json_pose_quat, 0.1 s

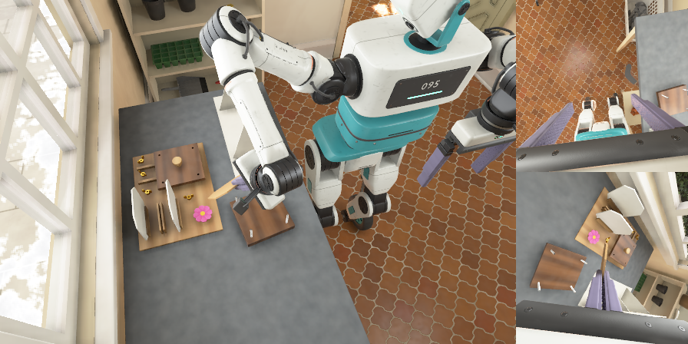R 200 -515 1057, -54 -26 -80, -73 -35 59, 3. L 369 -56 1165, 0 0 -100, 0 -100 0, 128. Base. Camera 650 -576 1769, -55 14 -83, 26 97 -1
{"right": {"position": [0.200, -0.515, 1.057], "rotation": [0.265, 0.803, -0.507, -0.166], "gripper": 0.003}, "left": {"position": [0.369, -0.056, 1.165], "rotation": [0.000, -1.000, 0.000, -0.001], "gripper": 0.128}, "base": [0.000, 0.000, 0.000]}

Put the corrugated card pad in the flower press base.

{"right": {"position": [0.211, -0.474, 1.018], "rotation": [0.279, 0.743, -0.568, -0.218], "gripper": 0.000}, "left": {"rotation": [0.000, -1.000, 0.000, 0.000]}}
